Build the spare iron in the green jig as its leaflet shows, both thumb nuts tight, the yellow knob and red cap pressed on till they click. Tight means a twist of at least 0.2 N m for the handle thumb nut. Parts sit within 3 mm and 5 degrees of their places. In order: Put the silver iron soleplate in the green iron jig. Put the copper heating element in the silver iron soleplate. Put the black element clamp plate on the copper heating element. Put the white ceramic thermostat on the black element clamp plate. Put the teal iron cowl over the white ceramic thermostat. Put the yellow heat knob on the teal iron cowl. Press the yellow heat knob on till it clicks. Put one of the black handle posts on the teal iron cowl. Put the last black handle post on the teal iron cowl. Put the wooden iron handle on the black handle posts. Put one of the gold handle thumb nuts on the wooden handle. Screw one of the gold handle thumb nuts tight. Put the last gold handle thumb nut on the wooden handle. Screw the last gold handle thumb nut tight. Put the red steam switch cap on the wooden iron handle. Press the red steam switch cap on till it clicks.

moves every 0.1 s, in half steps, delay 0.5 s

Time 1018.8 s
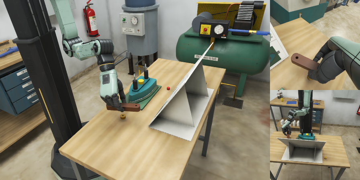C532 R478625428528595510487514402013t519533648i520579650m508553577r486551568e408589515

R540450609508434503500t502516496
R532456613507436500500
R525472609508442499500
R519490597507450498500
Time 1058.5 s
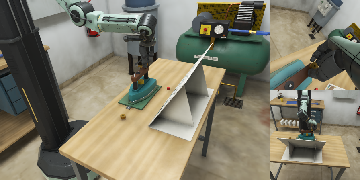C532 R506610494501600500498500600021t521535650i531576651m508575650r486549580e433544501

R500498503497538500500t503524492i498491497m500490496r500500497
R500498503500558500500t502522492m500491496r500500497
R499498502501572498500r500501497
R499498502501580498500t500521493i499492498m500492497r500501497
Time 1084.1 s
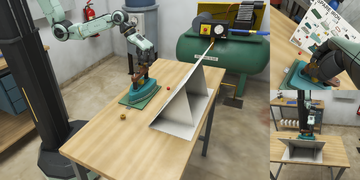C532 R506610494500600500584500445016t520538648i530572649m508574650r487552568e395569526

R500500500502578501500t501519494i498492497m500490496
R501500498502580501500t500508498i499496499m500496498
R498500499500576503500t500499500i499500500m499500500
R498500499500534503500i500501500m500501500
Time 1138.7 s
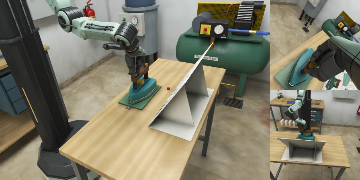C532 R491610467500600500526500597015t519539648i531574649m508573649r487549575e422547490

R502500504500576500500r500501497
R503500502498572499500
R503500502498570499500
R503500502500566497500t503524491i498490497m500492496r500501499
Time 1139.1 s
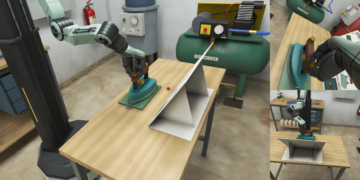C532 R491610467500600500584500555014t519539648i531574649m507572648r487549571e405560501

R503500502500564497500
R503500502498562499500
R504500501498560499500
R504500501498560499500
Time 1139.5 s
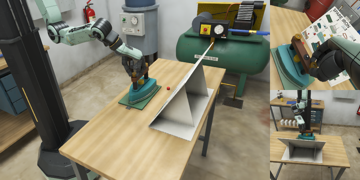C532 R491611468499600500600501501014t519539648i531573649m508572648r487551568e395567512

R503500500500560500500
R503500500499560502500
R503500500499564502500
R503498500500566500500
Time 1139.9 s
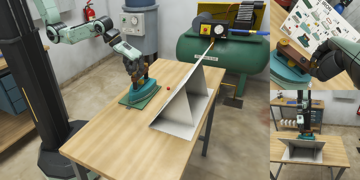C532 R491611468500600501591500460014t519540648i531574649m508572648r487551567e389569520

R503498500500568500500
R504500498499572502500
R504500498499576502500t503522493
R501498498499580502500t501510497i499495499m500496499
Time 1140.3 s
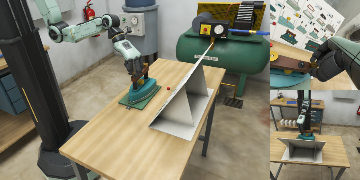C532 R491611468500600500560500420014t519540648i531574649m508573648r487551567e391569522

R501498498499580502500t500500499i500501500m500501500
R501498498499542502500t500499500
R501498498500488500500i500501500m500501500
R498498499500448500500t501500500i500501500m500501500
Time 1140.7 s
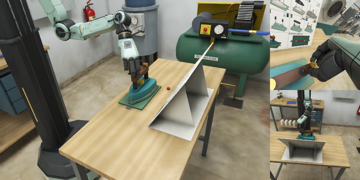C532 R491611468500600501518501402014t519540648i531574649m508573648r487551567e400567522

R497500500500430500500t501500500i500502500m500502500
R500500500500424500500t500499500i500503500m500503500
R501500498500426500500t500499500i500501500m500503500
R501500498501428498500t500499499m500501500
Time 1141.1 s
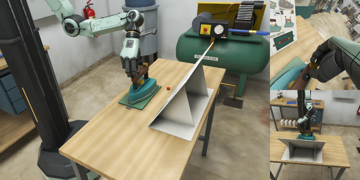C532 R491611468500600500472500404019t518537648i531575649m508574648r487551567e413562520

R498500499500432497500
R497500500500438497500m500499500
R497500500501440498500
R500500500501440498500t500499500i500501500m500501500r500499504
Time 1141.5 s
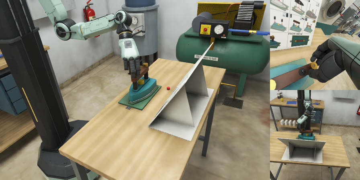C532 R491610468499600500517500401022t519536648i531577649m508576649r487551567e401567522

R501502498501440498500t500498501m500502501r500499506
R501502498501440498500i500502501r500499506
R498500499501440498500r500499506
R498498499500440500500r500498505
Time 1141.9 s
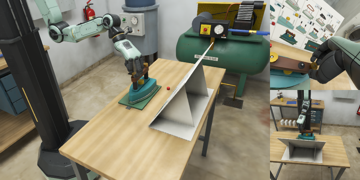C532 R491610468499600500568500427023t519535647i531577649m508577649r487551567e391569522

R500498500500438500500m500501500r500499505
R500502500502436501500r500499503
R500502500502432501500r500500502
R500500500502426501500
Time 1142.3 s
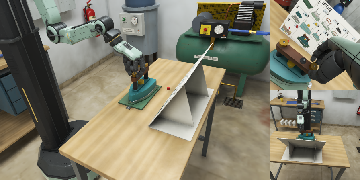C532 R491611468500600500594500465027t519533648i531579650m508579649r487550573e390569520

R501498498502422501500
R499500502503418502500
R499500502502416501500i501502500
R500498500502416501500
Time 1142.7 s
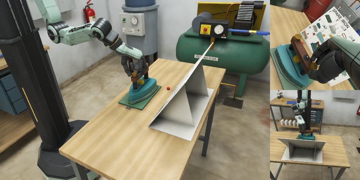C532 R491610468500600499600500506027t519533648i531579650m508579650r487549579e394567513

R501498498502414501500i500501500
R501498498500414503500t500503500i500495500m500497500
R500500500499418502500t500504500m500496500
R499498502499432502500t500504500i500494500m500496500
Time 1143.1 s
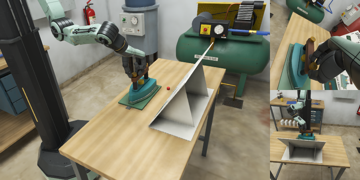C532 R491611468500600499574500567027t519533648i531579650m508580650r487549579e405561501

R500498503500464503500t500504500m500496500
Rt500501500m501500500
Rt501509497i499496498m500497498r500500498
Rt501520494i498491497m500493497r500500496
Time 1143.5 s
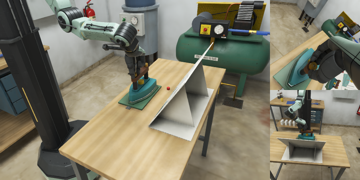C532 R491611468501600500518500598025t519534648i531577650m508578649r487549579e421548490

R500500500500508500500t502527490i498488495m499489495
R502498501498532499500r500500496
R500500503498556499500t502526491i498487496m499489496r500500497
R499498502500572500500r500500497
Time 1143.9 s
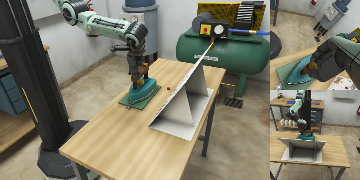C532 R491610468500600501494499600020t520535649i531574650m508575649r487549579e430540487

R500498503500582500500r500501497
R502500501500586500500t505524492m500491496r500501497
R502500501500586497500t505522493i498490496m500492497r500501497
R502500501500584497500t504520494i498491497m500493497r500501497
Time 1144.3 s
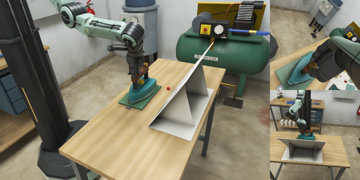C532 R491611467500600500511500599014t519538648i531572649m508572648r487549574e427543488

R502500501498582499500t504518495i498492497m500494498
R502500501498578499500t503513496i499494498m500496498
R502500501498574499500t501505499i500498500m500499500r500500501
R502500501498564499500t500500499i500501500m500501500
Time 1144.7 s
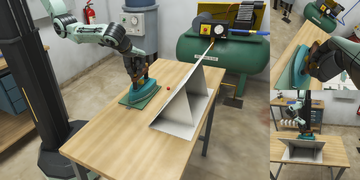C532 R491611468499600500560500580014t518538648i531571650m507572648r487550571e412556496

R502500501498526499500t501500500
R500500500500482500500t501500500i500501500
R501500498500450500500t501500500i500501500m500501500
R501502498500434500500t500498500i500503500m500503500
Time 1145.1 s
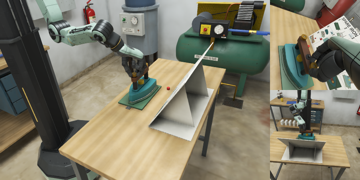C532 R491611468500600500596500529015t518538648i531571649m507572649r487550568e398565508

R501500498500426500500t499497500i500504500m500504500
R500498500500420500500t499497499
R500500500499416502500m500501500
R501500498500414503500t501502500i499499500m501501501r500498510
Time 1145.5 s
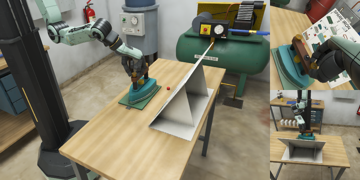C532 R491610468500600500599500515019t519535648i531573650m507574649r487550569e395567512

R501498498502416501500t501504501i499496500m501497501
R500498500502422501500
R499498502500450503500t501504500m500495500
R499498502499480502500t501507498i500497499m500497498
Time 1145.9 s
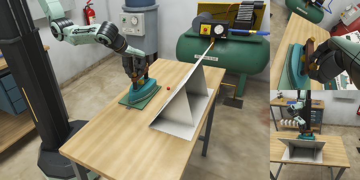C532 R491611468501600499574500567026t518532648i531577650m507578649r487550569e405561501

Rt502517495i499492497m499494497r500500497
Rt503526491i498487495m499491495
R500498500502502501500t503527490i498487495m499491496r500500496
R500498500502516501500t504528490i498486495m500491496r500500497
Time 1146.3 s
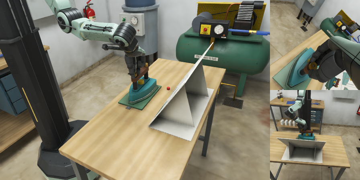C532 R491611468501600500524500597021t519534649i530574650m508575650r487548579e420549491

R499498502500534500500t504529490i498485495m500489496r500500497
R499498502498556499500i497484495r500500497
R499498502498574499500r500501497
R499498502500582500500
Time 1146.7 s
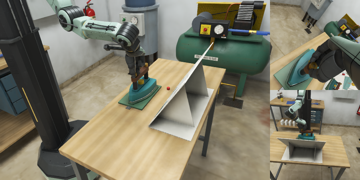C532 R491611468500600500520500598015t519538648i531573649m507572648r487548577e423547490

R500500503500584500500t505528489r500501497
R500500503498582499500
R499498502498580499500t506529489r500501497
R500498503498578499500
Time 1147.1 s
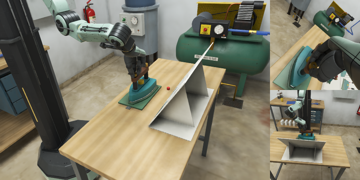C532 R491611467500600500550500586015t518538648i531573650m508571648r487549573e416552493

R502500501498574499500
R502498501498566499500r499501499
R502498501498552499500
R502498501498544499500
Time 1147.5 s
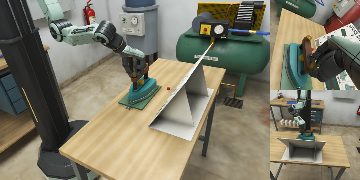C532 R491611468499600500592500540015t517538648i531573650m508571649r487550570e402563504

R502498501500540500500
R502498501500538500500
R502498501497538500500t509529489m499488494
R502498501497538500500
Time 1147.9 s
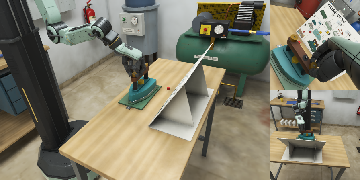C532 R491611468500600500599500489015t517538648i530572650m508572649r486551568e393568515

R500498500500538500500
R500498500500538500500
R502498501499538502500
R500498500499540502500t511529489
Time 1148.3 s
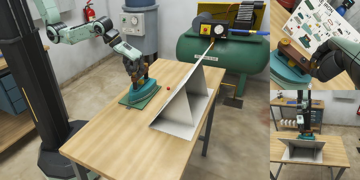C532 R491611468500600501593500463015t516538648i530572650m508572649r486551567e390569519

R501498498500540500500
R502498501500540500500
R502498501499542502500
R503498500499544502500
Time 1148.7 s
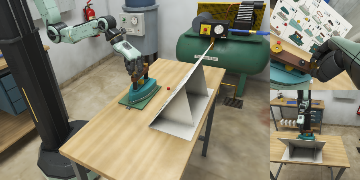C532 R491611468501600501579500439015t516538648i530572650m508572649r486551567e389570522

R503498500499546502500t513529489i497485494
R503498500500536500500
R503498500500518500500
Rt516529489i497485494
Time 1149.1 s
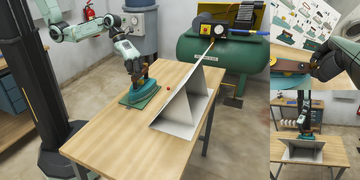C532 R491611468501600500557500418015t515538648i531572650m508572649r486551567e391569523

hold
hold
R500498500t509516496i498491497m500494498
Rt501501500i500499500m500499500
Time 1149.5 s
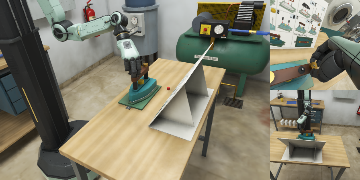C532 R491611468501600500529500404013t514539648i531572650m507571648r486551567e397568523

Rt500499500i499500500m500501500
R500500500i499501500
Rt501500500m500501500
Rt501500500i500501500m500501500
Rt501496500i500504500m500505500
Rt504493500i500509499m500510500r500498505
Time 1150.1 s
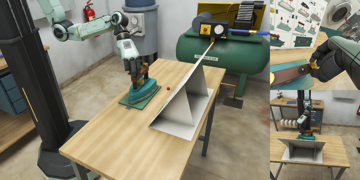C532 R491611468501600500528500404014t514538648i532572650m507571648r486551567e397568523

Rt505494500i500509499m501510501r501497508
Rt504497500i500505500m501505501r501498509
Ri500501501m501500501r501499507
Rt501501501i500499501
Rr500500503
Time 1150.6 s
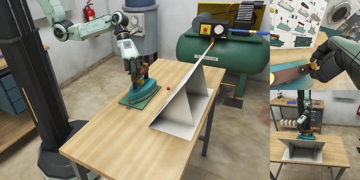C532 R491611468501600500528500404020t514535648i531575650m507574648r486551567e397568523

hold
hold
hold
R500484500
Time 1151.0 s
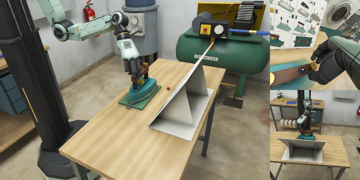C532 R491611468501600500528500404034t518530648i531583650m508583649r487548577e397568523

R500470500
R500470500
R500476500
R500486500
hold
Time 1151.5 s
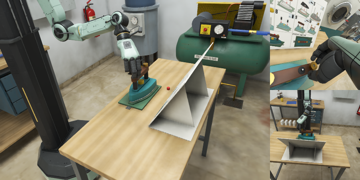C532 R491611468501600500528500404032t519531649i531582650m509582650r487548580e397568523

hold
hold
Rt500495501i499506502m499496498
Rt500482502i496520503m498481484
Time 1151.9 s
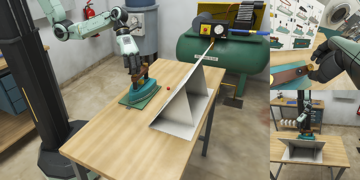C532 R491605468501600500528500404032t519531649i531582650m509581650r487548580e398568522

Rt500467501i492533500m498471461
Rt501466498i494533497m500477448
Rt501473496i493523495m501493463
Ri495511497m501499483
Rm501499493
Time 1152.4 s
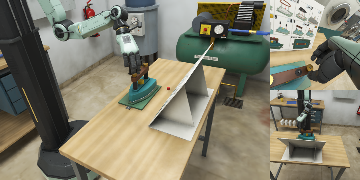C532 R491604468501600500528500404035t519528650i531586652m508579648r487548580e398568522

Rm500499495
hold
R503498502500502500500t500506501i500499500
R526496512501508498500t500510501i500496501
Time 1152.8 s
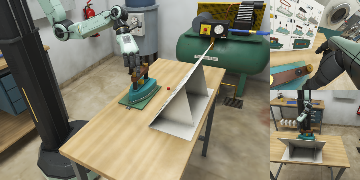C532 R491604468501600500528500404078t520491648i522623649m507553596r487548580e398568522

R555494527501514496500t500512501i500493501
R582490537500520493500t500511500i500490501
R599488545502526491500t500511500i500489501
R604486549502528491500t500511500i500490500
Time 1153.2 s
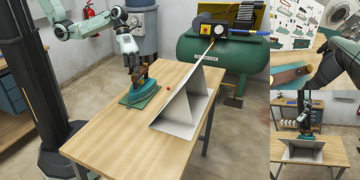C532 R491604468501600500528500404082t520487647i520625648m508552590r487548580e398568522

R601486549502528491500t500511500i500490500
R593488546502524491500t500511500i500489500
R584490541499520492500t500511500i500489500
R567494534500514493500t500510500i500489500
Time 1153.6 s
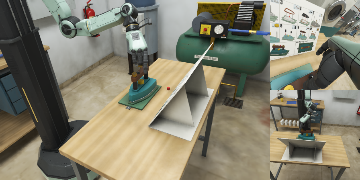C532 R502603473504600500518499402065t520500649i520617650m507552590r487548580e408564522

R549496525501510496500t500509500i500489500
R525498514500506497500t500508500i500489500
Rt499509500i500489500
Rt500501500i500497500m500500499
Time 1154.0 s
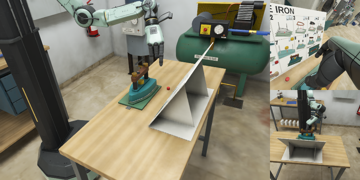C532 R527600484511599499495500400043t520515649i520602650m507552590r487548580e430552524

R500498500t501513497i502485497m500500497r500500498
Rt500499500i500497500m501500500r499500500
Rt500502500i500498500m500500501r500500501
R500504500t500510498i501491498m500501500r500500499
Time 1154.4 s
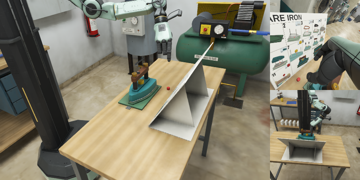C532 R536600489513599498488499401025t520526649i520588650m508552590r487548580e442542527

R498514499t500498500i500501500m500500501r501500500e497516500
R498526499t500502500i500498500e497532500
R500540500t500494502i499507502m500500501r500500501e497542500
R502550501i499503501e498544499
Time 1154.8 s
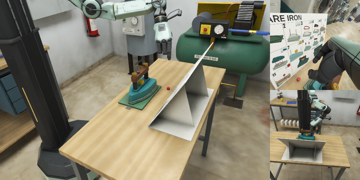C532 R536599489514599498488500401011t520534647i521577649m508552588r487548579e442542527

R500554500t500498501e498544499
R500550500e498542499
R500542500e498542499
R500540500e497544500
